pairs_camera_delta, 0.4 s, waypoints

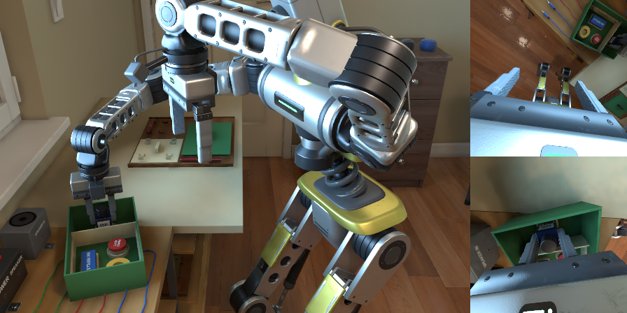R -321 146 1130, 1 88 47, 96 -14 23, 37. L -73 -28 770, 1 89 46, -43 -41 80, 110. Base. Camera 698, -2 -89 -46

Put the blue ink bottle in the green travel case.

R: position x=+0 y=+8 z=+4 rotation rx=+0.1 ry=+0.0 rz=+0.0 grip=-10 | L: position x=+0 y=+0 z=+0 | base forward=+0 left=+0 turn_left=+0.0
